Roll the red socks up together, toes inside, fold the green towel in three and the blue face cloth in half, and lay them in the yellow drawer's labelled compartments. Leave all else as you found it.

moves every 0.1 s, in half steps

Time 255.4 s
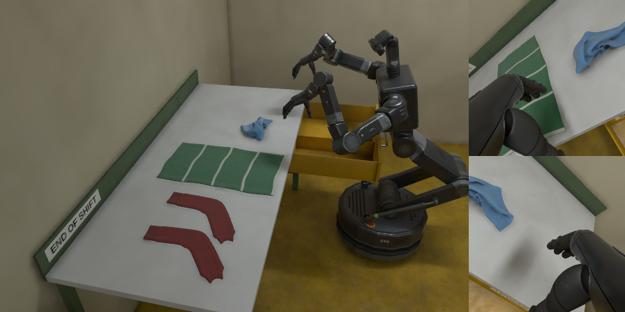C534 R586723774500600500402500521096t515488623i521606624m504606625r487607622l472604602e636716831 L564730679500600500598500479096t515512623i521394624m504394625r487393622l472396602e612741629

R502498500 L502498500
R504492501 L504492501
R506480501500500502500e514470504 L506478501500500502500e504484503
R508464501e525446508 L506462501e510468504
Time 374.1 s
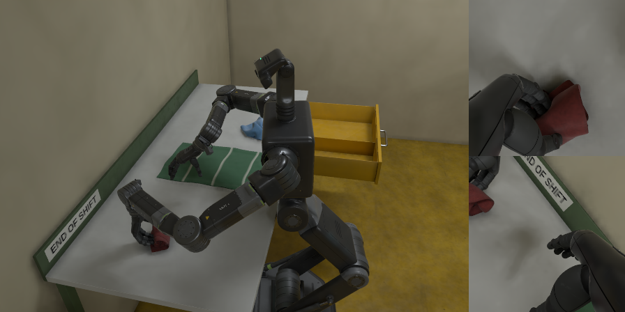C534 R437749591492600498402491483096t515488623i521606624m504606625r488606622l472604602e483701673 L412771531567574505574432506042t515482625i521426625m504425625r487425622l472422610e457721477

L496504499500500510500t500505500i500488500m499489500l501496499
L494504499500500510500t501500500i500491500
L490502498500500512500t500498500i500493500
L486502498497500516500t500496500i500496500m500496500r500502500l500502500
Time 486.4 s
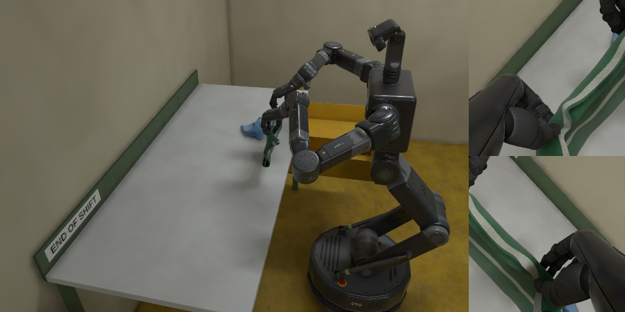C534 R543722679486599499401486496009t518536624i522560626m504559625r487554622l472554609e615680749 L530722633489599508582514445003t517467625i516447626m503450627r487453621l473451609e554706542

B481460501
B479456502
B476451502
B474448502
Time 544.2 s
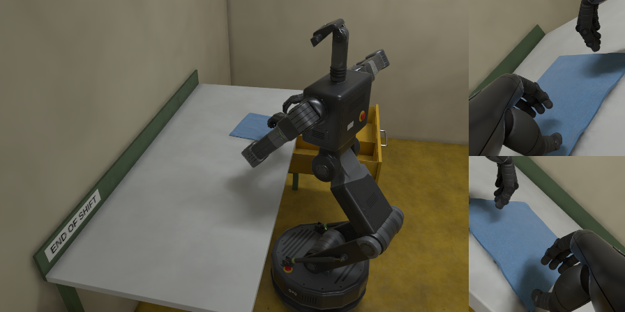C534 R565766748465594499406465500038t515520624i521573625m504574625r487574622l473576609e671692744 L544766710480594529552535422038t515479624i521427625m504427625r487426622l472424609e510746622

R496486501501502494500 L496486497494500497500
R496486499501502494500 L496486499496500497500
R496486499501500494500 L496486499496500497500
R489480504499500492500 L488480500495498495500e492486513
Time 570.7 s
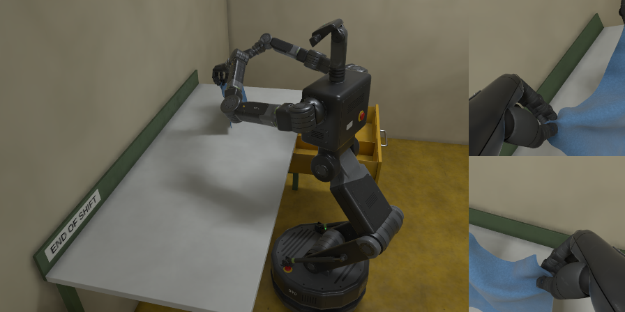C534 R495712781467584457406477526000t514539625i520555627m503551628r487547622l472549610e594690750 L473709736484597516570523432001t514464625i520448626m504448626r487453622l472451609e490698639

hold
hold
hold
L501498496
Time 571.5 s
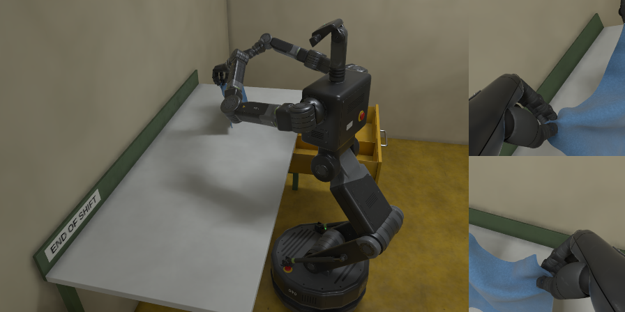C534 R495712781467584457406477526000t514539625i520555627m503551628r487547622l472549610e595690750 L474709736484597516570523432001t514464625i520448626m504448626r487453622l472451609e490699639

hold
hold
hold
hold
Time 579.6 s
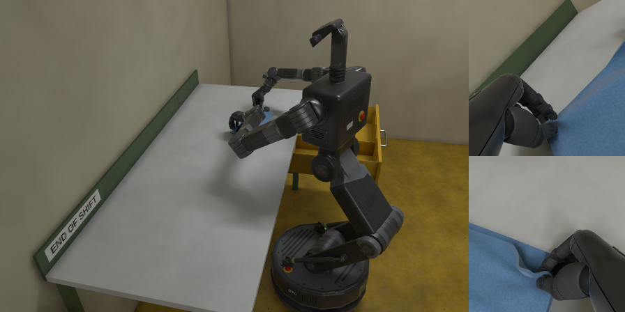C534 R522772779498582442412526539000t514539625i520554626m503552627r487550622l472551610e603711749 L490772730475593528563538432001t514463624i521447626m504446626r487451622l472448610e497734623

Rt501485499i501513499m501518498r499522500l500521500 L498498498t501513500i500484500m500483500r499478500l499479501
R501494496t500482499i500517499m501516499r500516500 Lt501516500i500481499m500485499r500484500l501484500
Rt500483500i500515499m500513499r501508499l501508499 Lm500489500r501492499l501491499
Rt500493500i500507500m500505500r501506499l501506499 Lt500506500i500494499m500495500r501494499l502494499
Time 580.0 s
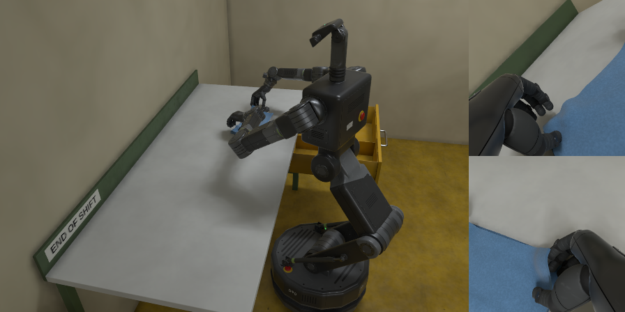C534 R522771779498582442412526539034t515522624i521571625m504570625r488567622l472570610e603711749 L490772730475593528563538432034t515478624i521428625m504429625r487433622l472430610e497734623

Li500499500m500498500
Rt500501500 Lr500496500
R502496498502500500500i500499500
R504494503506498503500t500498500i500502500m500503500r500503500l500503500 L500494498t500502500i500498500m500498500r500497500l500497500
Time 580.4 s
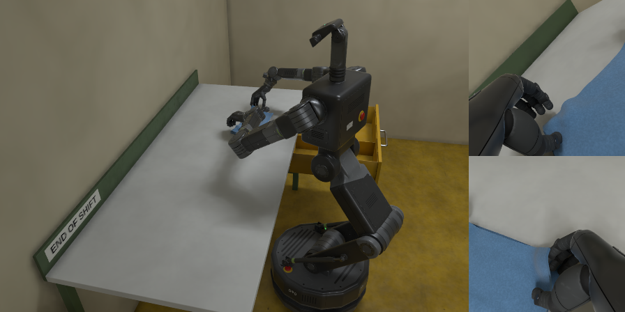C534 R522771779498582443412525539034t515522624i521572625m504571626r488572621l472574609e603711750 L490772730475593528563538432035t515478624i521428625m504428625r488428622l473426609e497734623

R509492509511498508500t500496500i500503500m500504500r500504500l500504500 L500490498t500504500i500496500m500496500r500496500l500496500
R511488518516498513500 L500484498498500498500
R515484523524498516500i500502500 L498480498495500495500t500502500
R515476521530498515500t500498500i500502500m500502500r500502500l500502500 L498472498495500495500t500502500i500499500m500499500r500498500l500498500
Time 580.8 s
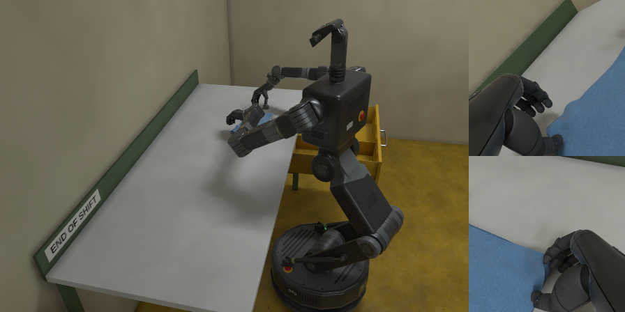C534 R524769784491589455409512540042t515518624i521575625m504575626r488576621l472577609e611711751 L490769730477594526563535431042t515482624i521425625m504424625r488425621l473423609e496732623

R513466510533498511500m500501500e562482516 L503464496493502495500t500501500i500499500m500499500
R506458499535500510500e558472515 L507460495491500493500e488472514
R504456485535498508500 L511458494491500491500
R508460473534494505500 L524462492491500491500
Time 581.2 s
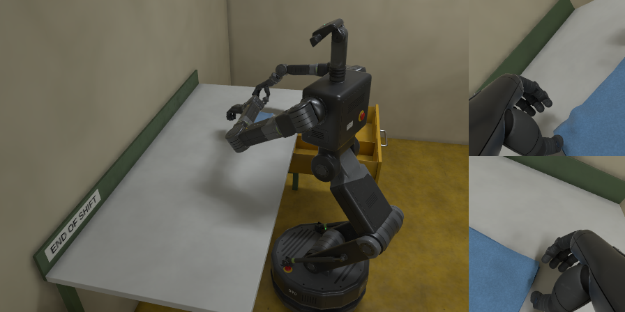C534 R525762784486597478408496540044t515517624i521576625m504576626r488577621l472579609e624706755 L492762730482596521565527429044t515482624i521424625m504424625r488423621l473421609e494727625

R519472456532486503500 L543474487491498491500
R527482442530482503500 L559482483491496493500
R533492430526478502500 L570490479491496493500
R533494430522478503500 L572492479493496495500e517504521
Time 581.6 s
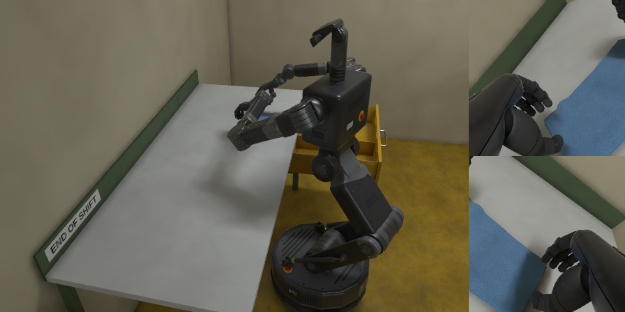C534 R531759773485599497404487526044t515517624i521576625m504576626r488577621l472579609e636703755 L505759726487598514568519429044t515482624i521424625m504424625r488423621l473421609e496728628

R525496445518482503500 L555496482495498495500
R516496462512488500500 L536496488496498497500
R507498479 L517498493
R501498492500498500500
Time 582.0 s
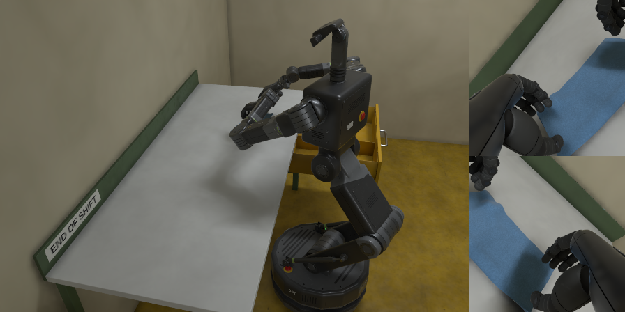C534 R534759767485599503403485518044t515517624i521576625m504576626r488577621l472579609e642702754 L511759724488599512569517430044t515482624i521424625m504424625r488423621l473421609e498728631

hold
R500496498
hold
R501502496 L501502496
R501512496500500498500 L501512496500502498500
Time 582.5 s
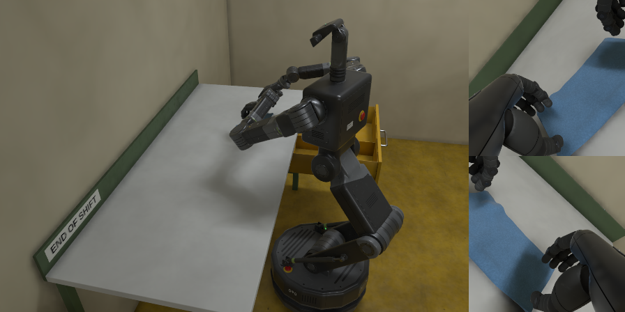C534 R534759767484599502403484517044t515517624i521576625m504576626r488577621l472579609e642702754 L511759724489599512569516430044t515482624i521424625m504424625r488423621l473421609e498728631

R501528496 L501528496498502498500
R503542494501500496500 L499544496
R503554494501502496500 L501556496498502500500
R503556494499502496500 L501558496498504498500
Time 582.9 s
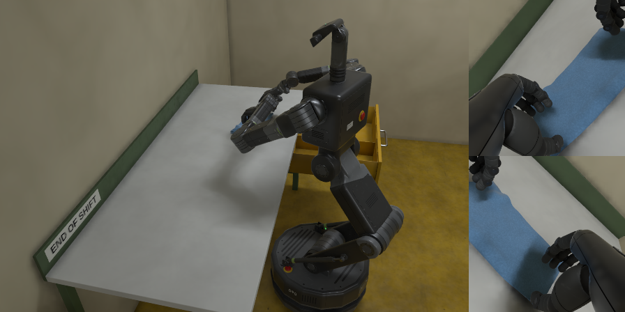C534 R535767767487599502403487518044t515517624i521576625m504576626r488577621l472579609e640706754 L512768724490599511568515428044t515482624i521424625m504424625r488423621l473421609e500732629

R503550494499502496500 L501548496e506514491
R503536494 L499536496e503508494
R503518496 L499520496500500500500
hold
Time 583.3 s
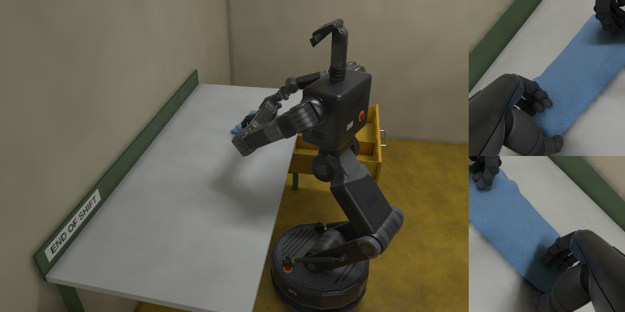C534 R535776766489599502402489519044t515517624i521576625m504576626r488577621l472579609e639709753 L511776724491599510567514427044t515482624i521424625m504424625r488423621l473421609e500734627

R500498498
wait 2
R500500498 L500500498
R500502498 L500502498
R496502497t500505500i500495500m500494500r500495500l500494500 L500504500t500494500i500506500m500505500r500505500l500505500
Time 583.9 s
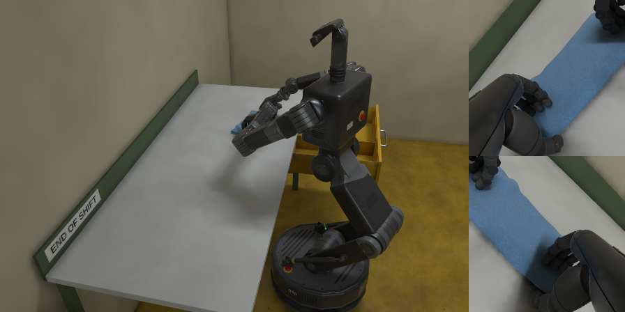C534 R535776766489599502402489519044t515517624i521576625m504576626r488577621l472579609e639709753 L512776724491599510567514427044t515482624i521424625m504424625r488423621l473421609e501734627

R492500499t500511500i500489500m500488500r500489500l500488500 L495506503t500488500i500511500m500511500r500511500l500510500
R490498498t500512500i500488500m500487500r500488500l500488500 L491506505i500512500m500512500r500512500l500511500
R490498500t500510500i500488500m500487499r500488500l500488500 L489506506t500488500i500513500m500512500r500512500l500511500
R490500500t500510500i500495500m500494499r500493500l500495500 L491504507t500490500i500506500m500507500r500505500l500505500
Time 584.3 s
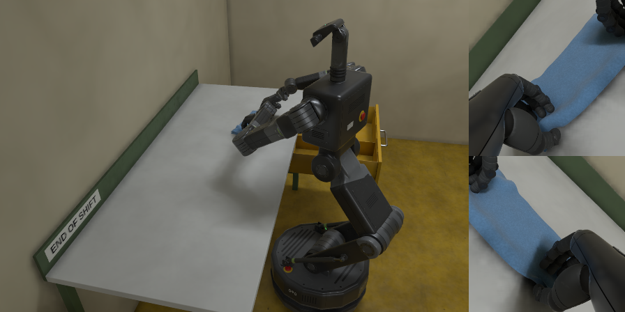C534 R533776766488599502402488519021t515529624i521565626m504564626r488565621l472566609e637710753 L510777725491599510567514427021t515472625i521435626m504435625r488435622l472433609e501734628

R490502500t500502500i500494500m500494499r500495500l500495500 L493504505t500496500i500507500m500505500r500505500l500505500
R490502500t500503500i500496500r500497500 L493504505t500495500m500504500r500504500l500504500
R490502500t500501500i500499500m500500501r500496500l501496500 L491504505t500493497i500506498m500502499r500508500l500508500
R490502500t500511497i500496498m500499499r500495500l501495500 L493504505t501483495i499509497m500504499r500507500l500508500
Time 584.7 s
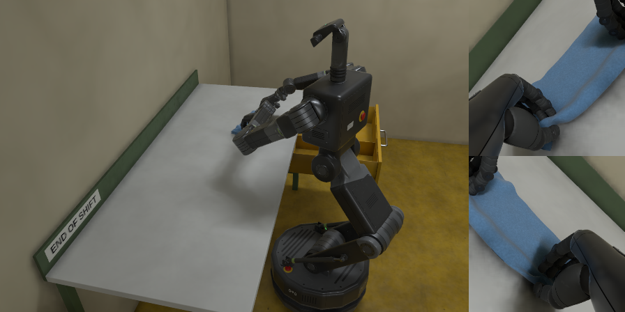C534 R531777767488599502403488519014t515530625i521559625m504559625r488559622l472561609e635710753 L509777727491599510567514427010t516467625i521443625m504441625r488442622l472439610e501734629

Rt501519494i500492497m500496498r500495500 Lt502477491i499512496m500506498r500506500
R498504500t502523492i500490497m500494498l500497500
Ri499491497 L498504498
Ll500501500
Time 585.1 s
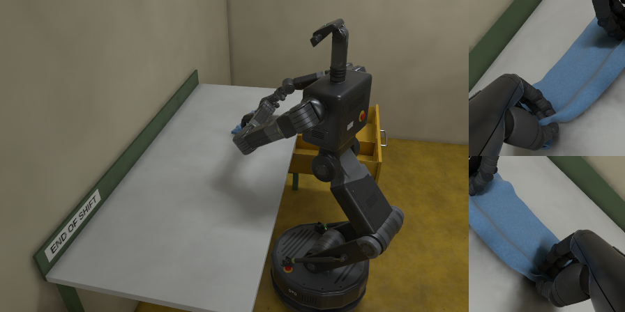C534 R531777767488599502403488519005t515537623i521557625m504556624r488555622l473556609e634710753 L509777727491599511567514427005t516464624i521444625m504442625r487447622l472445609e501734629

R500504498t502518493i499490497r500499500l500499500 Lm500505498
Rt502518493m501496499 L498506498t501480492r500502499l500501500
Rr500498500l500499500 Li500511496m501506498l500501500
R500504498500500498500t502519493i500490496l500499500 Lm501506498
Rm500496499r500498500l500498500
Lt501479492
R500502498i499489496 L498504498
R498492500500500500500t502520492 L496492497r500502500
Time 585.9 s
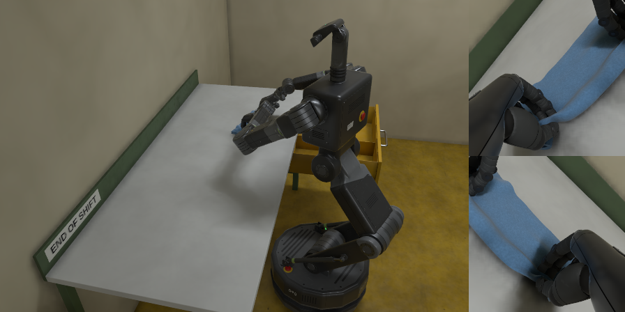C534 R531777767489599502402488519004t515537624i521557625m504556624r487553622l472554609e634710753 L509777727491599511567514427005t517463624i522444625m504443625r487447622l472446609e501734629

R494476501 L492476501i499512496l500501500
R489452504501500504500m500495498 L486452502
R487432506r500499500 L483434503502500502500i498513495m500506497
R491438505501500504500 L486438502m500507497
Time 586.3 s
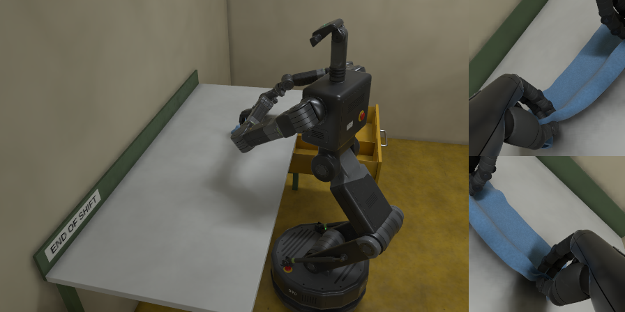C534 R529769768487599503403487519003t515538623i521556625m504556625r487552622l472554609e635708754 L506769728490599510567514427004t517463624i522444626m504443625r487449622l472447609e499730630

R491454503 L490456500
R496478501 L496478497t501479492
L498490498
Lr500501500
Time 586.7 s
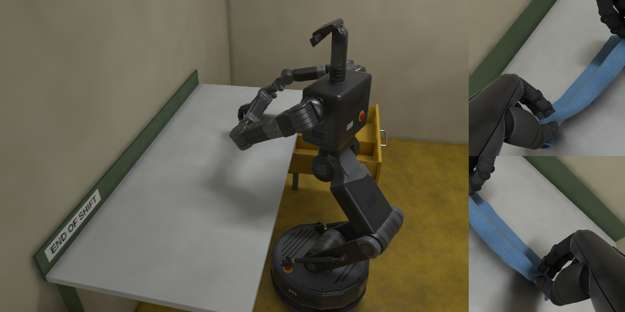C534 R527763769486599503403485519003t515538623i521556625m504556625r487552622l472554609e634706754 L505763728490599511567515427004t516462624i521444626m504443625r487449622l472447609e498728631

Ll501501500
hold
R500490498 L500490498
R500478498 L498478498e493486505
R496456499 L496458499e489476508
